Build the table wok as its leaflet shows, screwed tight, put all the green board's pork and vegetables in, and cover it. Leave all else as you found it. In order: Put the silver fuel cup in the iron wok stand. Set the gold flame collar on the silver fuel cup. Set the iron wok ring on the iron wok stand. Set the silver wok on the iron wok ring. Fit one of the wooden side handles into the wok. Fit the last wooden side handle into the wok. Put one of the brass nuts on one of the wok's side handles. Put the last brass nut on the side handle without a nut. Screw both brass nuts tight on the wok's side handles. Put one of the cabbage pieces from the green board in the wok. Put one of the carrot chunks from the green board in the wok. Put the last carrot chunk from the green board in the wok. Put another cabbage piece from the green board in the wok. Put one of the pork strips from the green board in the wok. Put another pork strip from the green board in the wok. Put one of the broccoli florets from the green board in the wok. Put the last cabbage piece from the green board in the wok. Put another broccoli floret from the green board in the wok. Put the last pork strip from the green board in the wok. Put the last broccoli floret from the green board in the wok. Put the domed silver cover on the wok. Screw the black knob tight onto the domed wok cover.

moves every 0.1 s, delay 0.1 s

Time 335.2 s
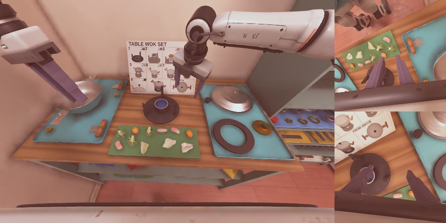C550 R521584351502596527579515441093e585517296 L432561311520598496407520530030e372523261 E500550

R565513483493513506500
R565513483493513506500e548508467
R564512483493512505500e543509465
R564511483493512505500e538513465
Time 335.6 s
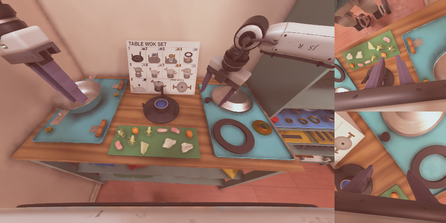C550 R552589343496598517563516424093e609521283 L432561311520598496407520530030e372523261 E500550

R564511483493512505500e533511464
R564510484493512504500
R564510484493513504500
R563511483493513504500
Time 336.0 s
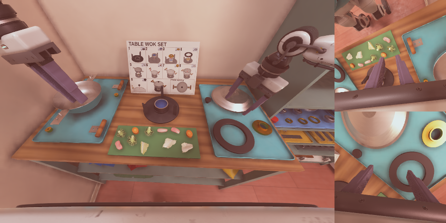C550 R580594336490599508547512413093e624526267 L432561311520598496407520530030e372523261 E500550

R564511483492512504500
R562511484492512503500
R560512485493512503500
R551513486494510502500
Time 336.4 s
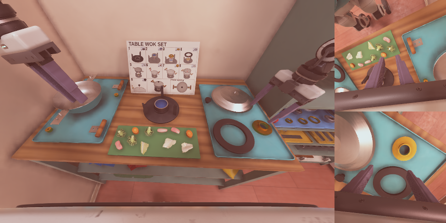C550 R608599329485599499529504405093e631531256 L432561311520598496407520530030e372523261 E500550

R533514491496505501500
R516512496
R505507499
R501502500500501499500
